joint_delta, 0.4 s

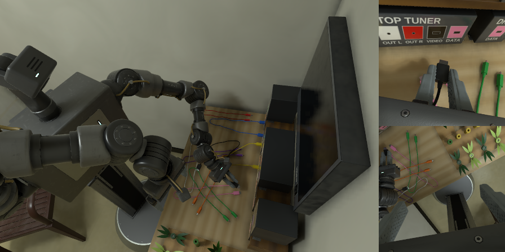R joints 146 -11 -131 96 -28 49 -155, 456 35 467, 0 0 -100, 0 -100 0, 110. L joints 27 49 -71 108 13 -53 -114, 542 286 74, 77 -3 -64, -4 -100 1, 19. Torso joints 856. Base. Camera 692 -75 1084, -42 43 -80, 82 55 -13

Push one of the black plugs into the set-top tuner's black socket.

R500500500499500500500500 L524397503414619372474481 B500500500
